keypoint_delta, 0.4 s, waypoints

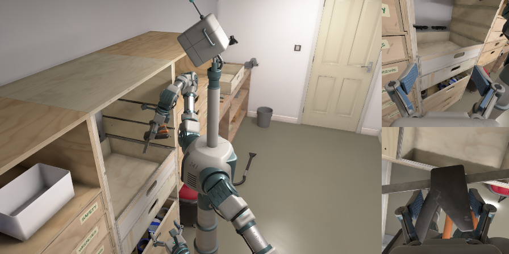R -198 729 1262, -38 92 3, 11 2 99, 82. L -124 931 829, -52 3 85, 85 -9 52, 96. Base. Camera 1216, -1 48 88, 100 1 0

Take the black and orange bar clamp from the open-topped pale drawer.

R365597523544520522581512496 L500500500500500500500500500 B500500500
